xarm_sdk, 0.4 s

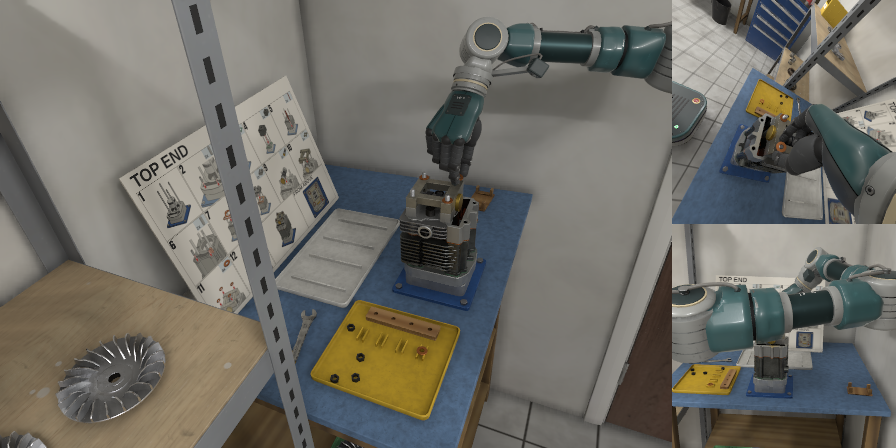R 470 -302 1021, -1 1 -100, 21 98 1, 8, tips 15 31 125, 15 63 126, 7 44 72, -10 40 65, -21 39 58. Base. Camera 308 440 1443, 41 -72 -57, -90 -43 -10
arm.set_servo_cartesian([470.0, -302.1, 1020.6, 179.7, -0.7, 168.1])
arm.set_gripper_position(69)
arm.move_thumb(15.3, 30.8, 124.5)
arm.move_index(15.3, 63.1, 125.7)
arm.move_middle(6.5, 44.0, 72.4)
arm.move_ring(-9.7, 39.8, 64.7)
arm.move_little(-21.4, 39.0, 58.2)
base.move(0.0, 0.0, 0.0)

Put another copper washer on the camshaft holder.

arm.set_servo_cartesian([469.9, -301.4, 1025.8, 179.7, -0.7, 168.1])
arm.set_gripper_position(102)
arm.move_thumb(15.1, 28.3, 124.6)
arm.move_index(14.3, 65.8, 125.7)
arm.move_middle(6.5, 44.0, 73.4)
arm.move_ring(-9.7, 39.8, 65.7)
arm.move_little(-21.4, 39.0, 59.2)
